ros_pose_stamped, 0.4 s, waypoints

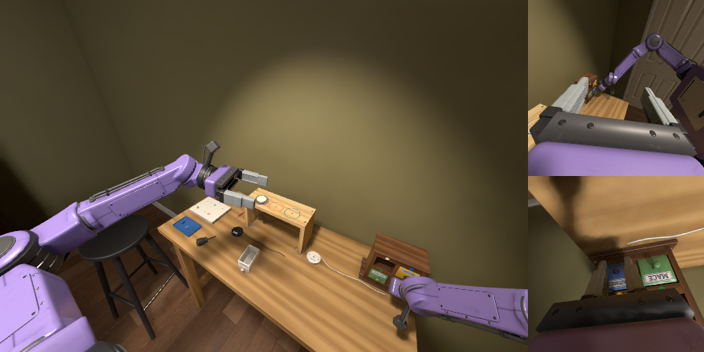R 643 -224 869, 56 -7 -82, 12 99 0, 30. L 455 227 1268, 17 -98 -12, -98 -17 0, 94. Base. Camera 129 42 1520, 78 40 -49, 45 -89 0
right_pose: {position: {x: 0.6432, y: -0.2236, z: 0.8688}, orientation: {x: 0.058, y: 0.953, z: -0.016, w: 0.297}}
right_gripper: {position: 0.0296}
left_pose: {position: {x: 0.4551, y: 0.2269, z: 1.2676}, orientation: {x: 0.573, y: -0.480, z: 0.509, w: 0.427}}
left_gripper: {position: 0.0940}
base: {forward: 0.0000, left: 0.0000, turn_left: 0.000}

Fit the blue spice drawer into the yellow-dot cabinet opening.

right_pose: {position: {x: 0.6205, y: -0.2227, z: 0.8773}, orientation: {x: 0.059, y: 0.953, z: -0.019, w: 0.298}}
right_gripper: {position: 0.0336}
left_pose: {position: {x: 0.4564, y: 0.2266, z: 1.2670}, orientation: {x: 0.573, y: -0.480, z: 0.509, w: 0.427}}
base: {forward: 0.0004, left: 0.0000, turn_left: 0.000}
